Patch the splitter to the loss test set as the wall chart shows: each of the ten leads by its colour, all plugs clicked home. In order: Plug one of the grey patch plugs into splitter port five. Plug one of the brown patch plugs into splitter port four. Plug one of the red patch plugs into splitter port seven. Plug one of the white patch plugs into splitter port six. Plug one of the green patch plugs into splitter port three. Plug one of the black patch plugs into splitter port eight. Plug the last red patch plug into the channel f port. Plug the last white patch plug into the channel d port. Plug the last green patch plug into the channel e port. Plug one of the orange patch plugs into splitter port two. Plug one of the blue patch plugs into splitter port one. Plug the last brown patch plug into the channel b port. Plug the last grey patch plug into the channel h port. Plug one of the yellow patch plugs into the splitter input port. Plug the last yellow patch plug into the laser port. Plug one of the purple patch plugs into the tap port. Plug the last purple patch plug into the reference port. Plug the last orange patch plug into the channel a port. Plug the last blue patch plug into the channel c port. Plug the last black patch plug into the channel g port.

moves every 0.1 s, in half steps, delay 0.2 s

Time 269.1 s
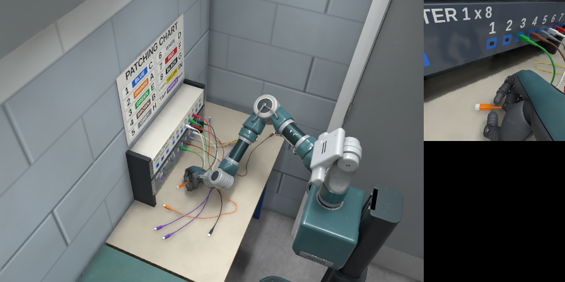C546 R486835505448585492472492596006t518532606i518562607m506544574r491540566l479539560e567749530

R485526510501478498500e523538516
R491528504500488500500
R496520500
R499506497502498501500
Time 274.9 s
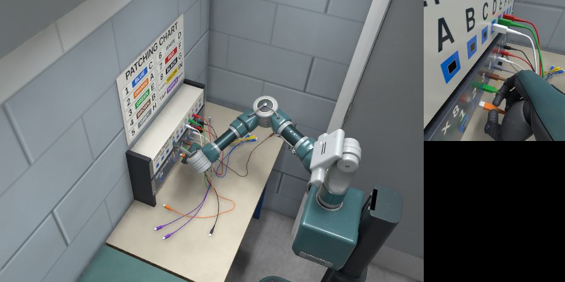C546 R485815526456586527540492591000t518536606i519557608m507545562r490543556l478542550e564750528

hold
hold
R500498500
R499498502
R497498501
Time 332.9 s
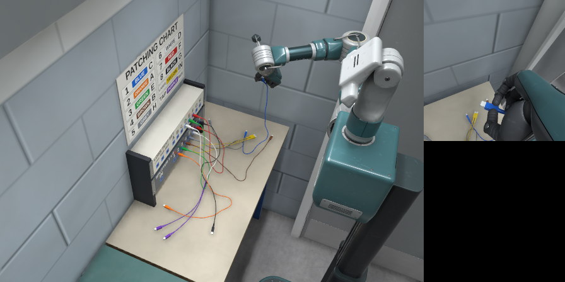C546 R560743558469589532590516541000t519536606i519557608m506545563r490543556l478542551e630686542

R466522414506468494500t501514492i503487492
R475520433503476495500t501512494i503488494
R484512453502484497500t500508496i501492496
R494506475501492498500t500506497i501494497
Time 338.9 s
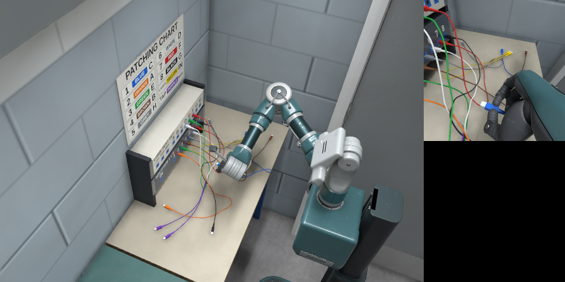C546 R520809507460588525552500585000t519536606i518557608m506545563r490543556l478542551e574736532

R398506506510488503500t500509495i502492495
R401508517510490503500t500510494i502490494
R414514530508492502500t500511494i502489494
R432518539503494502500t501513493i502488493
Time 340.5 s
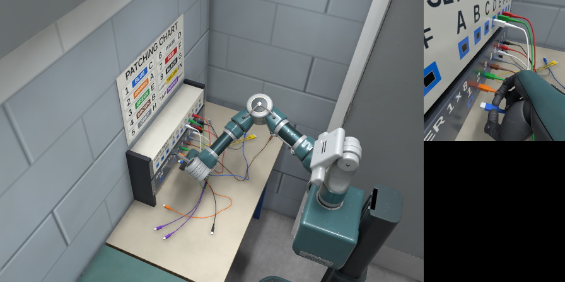C546 R484814516455585527540492591000t518536606i519557609m506545563r490543556l478542551e556740521

hold
hold
hold
hold
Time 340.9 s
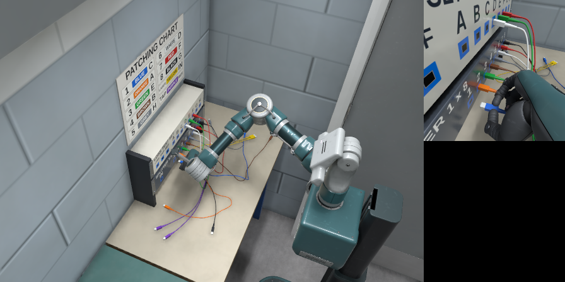C546 R484814516455585527540492591000t518536606i519557609m506545563r490543556l478542551e556740521

hold
R495500501497504501500
R487500506496508500500
R484500507497508498500
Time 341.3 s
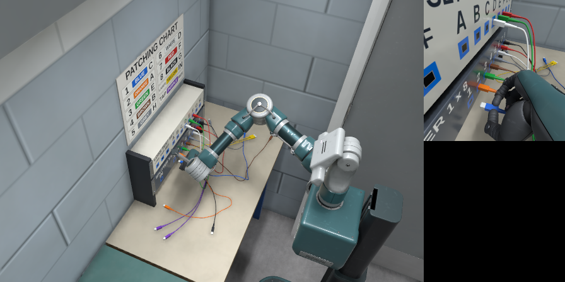C546 R484814516455585527541493591000t518536606i519557609m506545563r490543556l478542551e556741520

R485500505498504499500
hold
hold
hold
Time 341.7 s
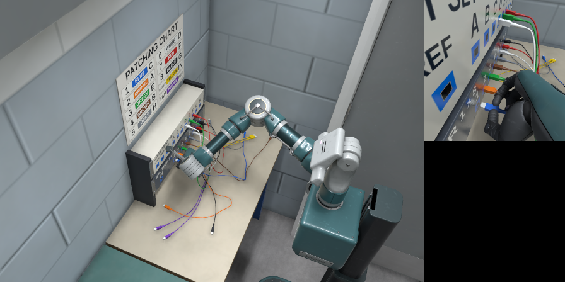C546 R481814518457586527545494589000t518536606i519557609m506545563r490543556l478542551e555742519

R501498498
hold
R498500499
R496500500
R496500500
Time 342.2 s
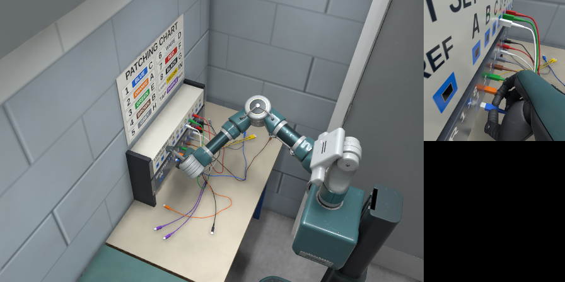C546 R481814518456586527545494589000t518536606i519557609m506545563r490543556l478542551e555742519

R496498500
R496498500
R496498500t502508497i501492496
Rt502509496i501491495
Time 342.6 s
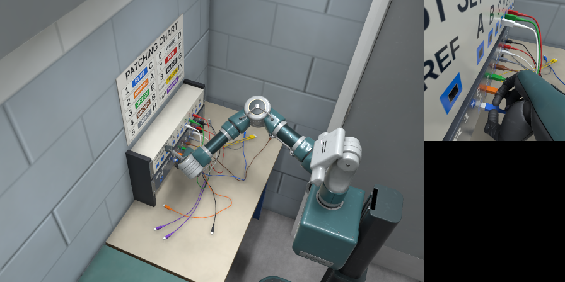C546 R480814518456586527545494589000t518536606i519557609m506545563r490543556l478542551e554742519

Rt502510495i502490494
Rt502512494i502489493
Rt502513493i502487492
Rt502514492i502486491
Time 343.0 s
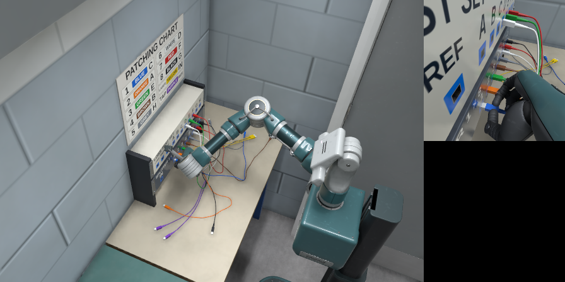C546 R479814518456586527545494589000t518536606i519557608m506545563r490543556l478542551e554742519

Rt502513493i502487492
Rt502514492i501486491
Rt502516490i501484489
R497498498t503521487i502480485
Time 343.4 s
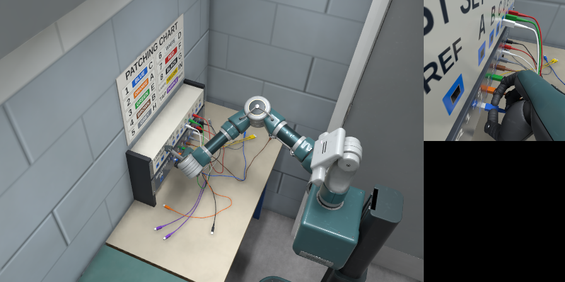C546 R480814518456586527545494589000t518537606i521556609m506545563r490543556l478542551e554742519

R497500498500502500500t504522486
R496498500500504500500
R495498501500504500500
R495498501500504500500
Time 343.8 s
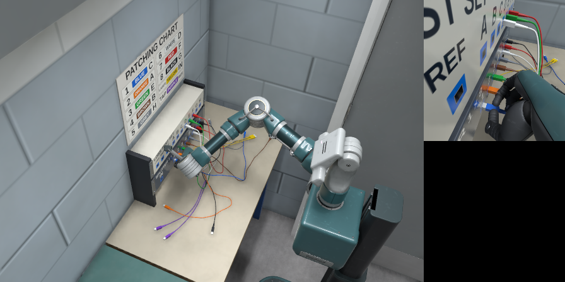C546 R479814518457586528545494589000t518536606i519557609m506545563r490543556l478542551e554742518

R493500500i505479484
R493500500500502500500
R492498502500502500500
R490498501
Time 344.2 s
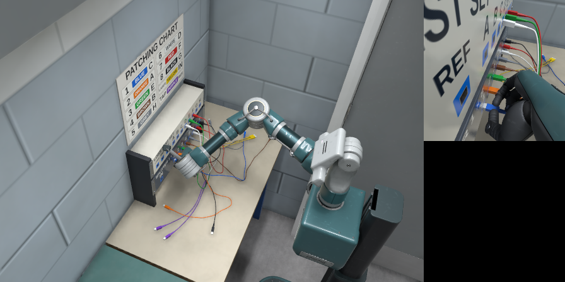C546 R479814518458586529548494588000t517536606i518557609m506545563r490543556l478542551e552743517

R489498503
R489498503
R490498501
hold
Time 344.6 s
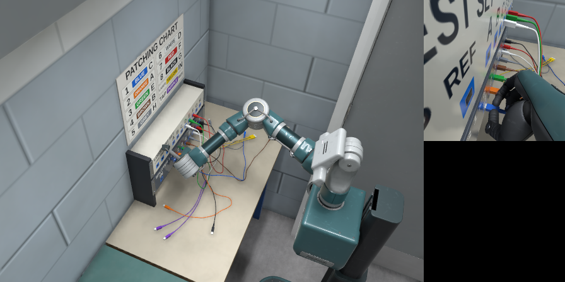C546 R478814519458586529548494587000t517536606i518557609m506545563r490543556l478542551e552743517

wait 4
R496498500
R498498499
R501498498
R504498498
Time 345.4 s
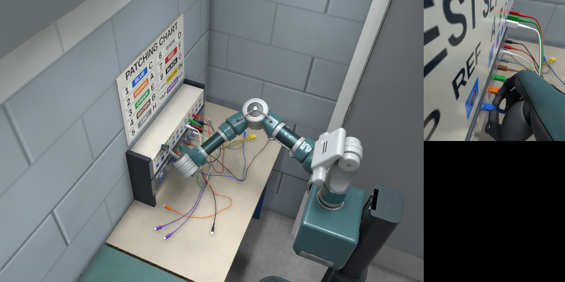C546 R477814519458586529548494587000t517537606i518557609m506545563r490543556l478542551e552743517

hold
Rt505520487i505481486
Rt504516490i503484489m500500499l500500499
Rt504512494i503488493r500501499l500501499
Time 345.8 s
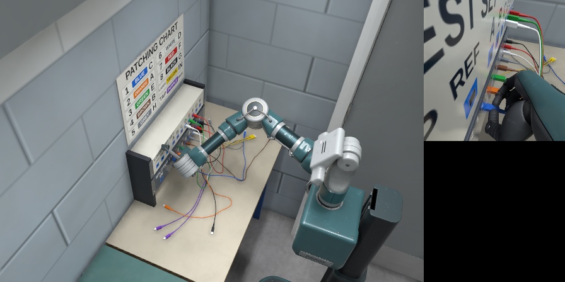C546 R477814519458586529548494588000t518536606i518557609m506545563r490543556l478542551e552743517

Rt503511494i502490493
R499498497501500498500t502508496i501492495
R499498497507500497500t501503499i501497499r500499500l500499500
R500498496510500495500t500499500i501500500
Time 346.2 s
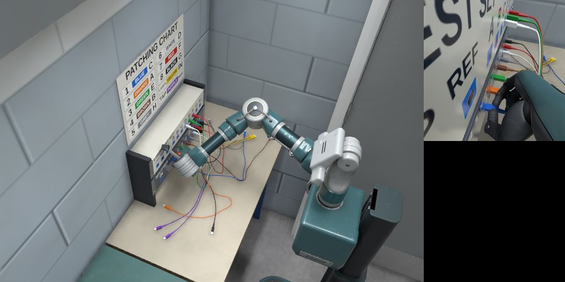C546 R478814519458586529548494588000t518536606i518557609m506545562r490544555l478543550e552743517

R500498496513500494500i500501500
R499500497511500493500t500498500i500502500
R501498498508502495500t500497501i500502500
R503494495507500497500t500496500i500503499
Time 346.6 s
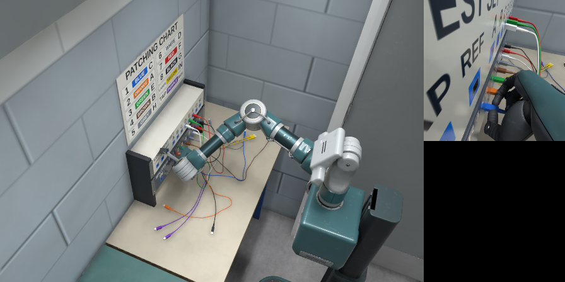C546 R478814519462585536547485587002t518535606i519559609m506545562r490543555l477542550e549743514

R513482489t500498500i500503500m500500501r500500501l501500501
R526466483500500500500i500503499m500499506r500497503l501498503
R549458481496504502500t499500500i499501499m500499508r500499505l501499504
R572460478493506503500m500499508r500499504l501498506
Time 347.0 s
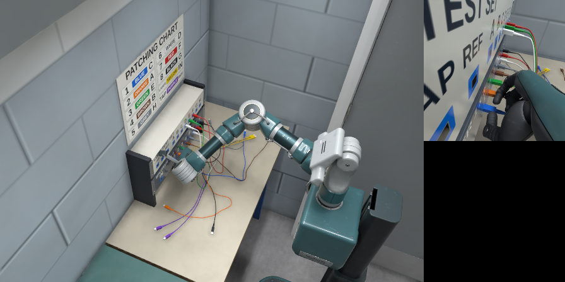C546 R480811517463585538547482586007t518532607i519562609m506545563r490542556l478541551e550740514

R591468478491506504500m500500506r500500507l501499505
R602478482488508504500m500500502r500499505l500500503e556466539
R606486494487516506500m500500502r500499504l500500502e559470538
R604492509488524504500m500500502r500500502l500500502e562484540
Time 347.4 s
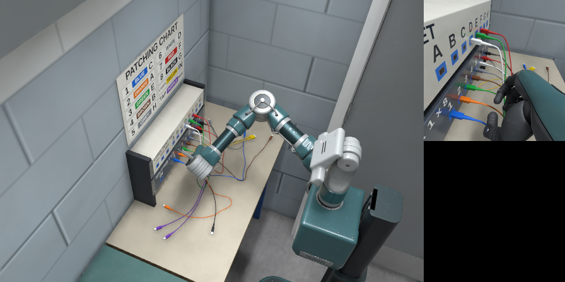C546 R495804514462586535551488585006t517532607i518562608m506544572r490541563l479539557e557736520

R602498529489530503500e570504547
R598502543492536502500e573512546
R592506553492540502500e575514543
R590508557492542502500
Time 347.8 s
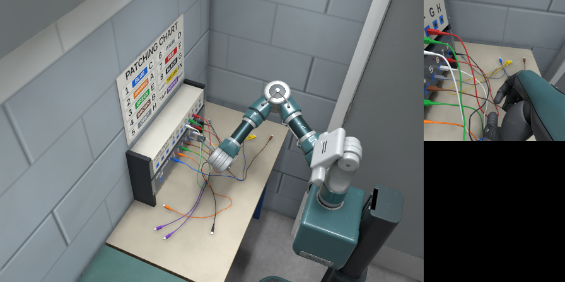C546 R517803517465587534565497576006t517532607i518562608m506544574r490540566l478539559e571732529

R589508558493542503500
R588510560496542502500
R585514561497542501500
R582518561497544501500
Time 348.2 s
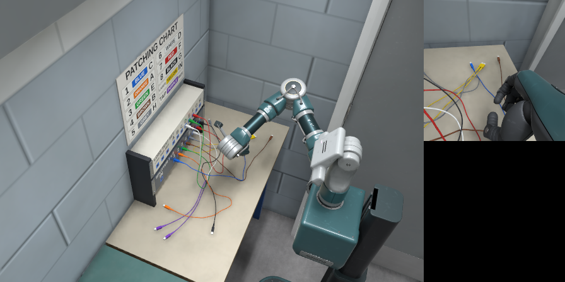C546 R539805532475588540587503550006t517532607i518562608m506544574r490540566l478539559e592737539

R577524563500546500500e566524514
R574530563504546498500
R568532562506544494500
R566536561505544491500
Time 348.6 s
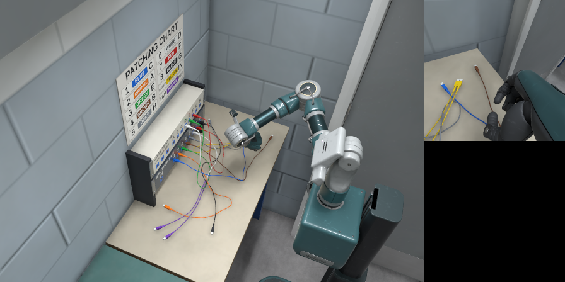C546 R554809544487589544597503523006t517532607i518562608m506544574r490540566l478539559e604741542

R566538561505544491500
R566540561505544491500
R566540561504544493500
R564540560504544493500
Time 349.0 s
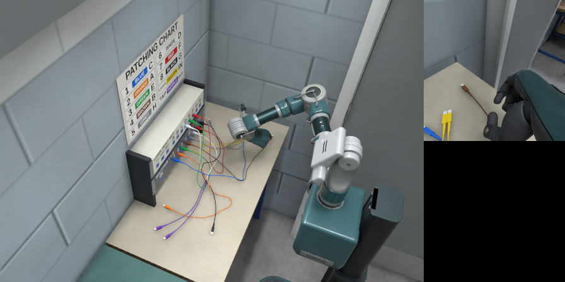C546 R571818560510587549599496486006t517532607i518562608m506544574r490540566l478539559e613748544

R558544554502540492500
R548548545502534492500
R530544528502520497500
R514536511501508498500
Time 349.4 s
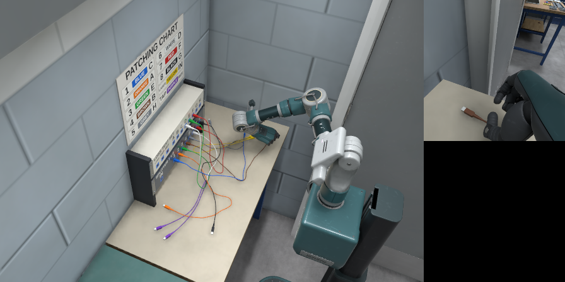C546 R584828572529585544590491458006t517532607i518562608m506544574r490540566l478539559e614752544

R504518500500502500500
R501504498
R501498498
hold
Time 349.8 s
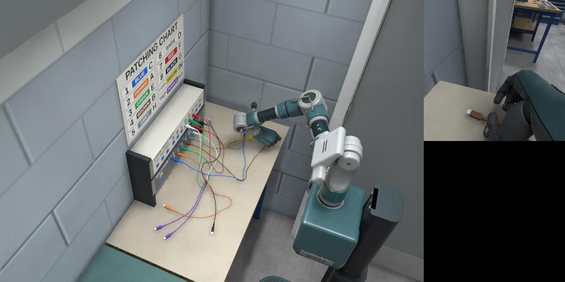C546 R586833573532584543588491454006t517532607i518562608m506544574r490540566l478539559e613754544

R502502501
R506514518502504501500
R512528535502506501500
R511536532
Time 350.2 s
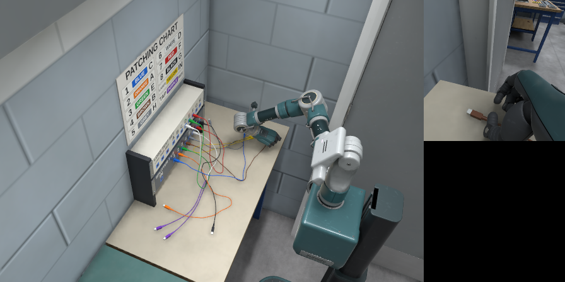C546 R586834575532584543588491453006t517532607i518562608m506544574r490540566l478539559e612754544

R506534518500502500500
R502520504
R501506498
hold
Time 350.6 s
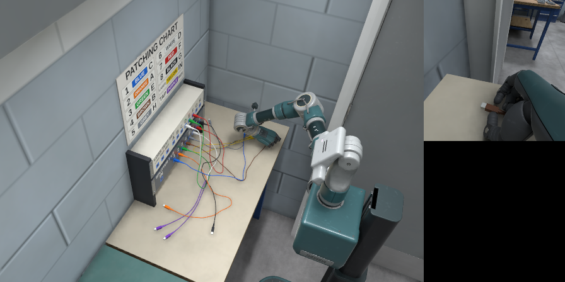C546 R587841580533584543587491451005t518533606i518562608m506544574r490540566l478539559e608757544

hold
Rt499503501i501495500
hold
R502500497t499503501i501495500
Ri500495500
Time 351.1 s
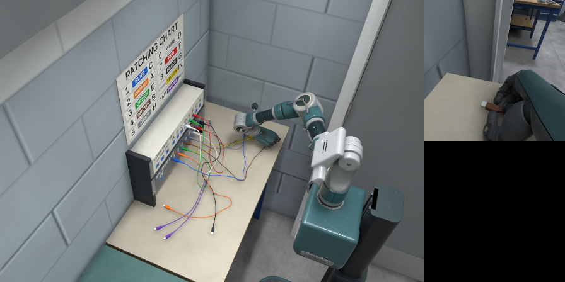C546 R587841580532584543587492451003t519534606i518560608m506544574r490540566l478539559e608757544

Rt499499500i500498499
Rt499503498i501495497m500500498r500500498l501500498
Rt500506496i502493495m500500497r500500497
Rt500507497i502492496m500500497l501501497
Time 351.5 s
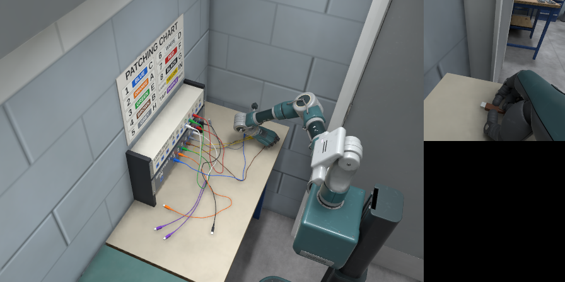C546 R587841580532584543587492451000t519535606i518557609m506544574r490540566l478539559e608757544

Ri501492496m500500497r500500497
Rm500500497r500500497l501500498
Rm500500497l500500498
Rm500500497r500500497l500500498
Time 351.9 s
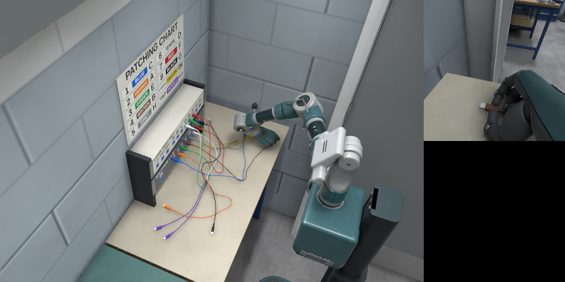C546 R587841580533584543587491451000t519535605i520556608m506544570r490540563l479540556e609757544

hold
R501496498t500511495i502489494m500500497r500501497l500501498
R501494498t501513493i503487492m500500497l500501498
R500482496t500512494i502488493r500501498l500501498
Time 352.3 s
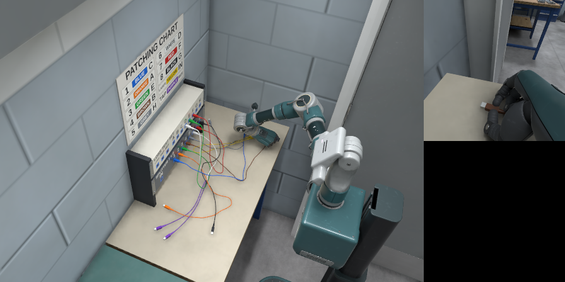C546 R588841580533584543587491451000t519535606i519556608m507544566r490540559l479540554e609757544

R498462492501498503500t500508496i502492495m500501498r500501498
R487448483500488507500t500506497i500493496l500501499
R474446470500474512500r499501499
R462448458498464515500r499502499
